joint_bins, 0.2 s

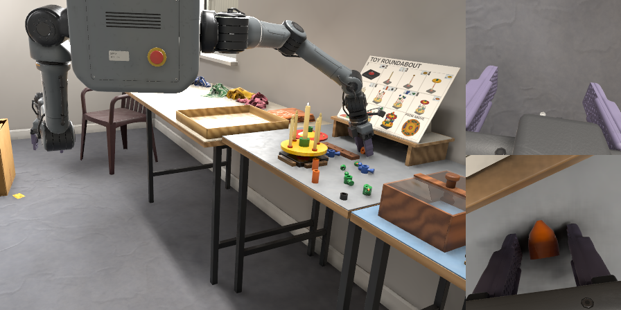R joints 90 37 127 65 38 5 59, 323 -811 816, 7 -34 -94, -98 -19 0, 49. L joints 7 4 23 93 4 -87 -28, 479 454 754, 21 11 -97, 1 -99 -11, 94. Torso joints 409. Base. Camera -1173 -177 1300, 94 -7 -32, -6 -100 4

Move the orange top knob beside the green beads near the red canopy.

128 128 128 128 128 128 128 26 128 128 128 128 128 128 128 255 128 128 128 128
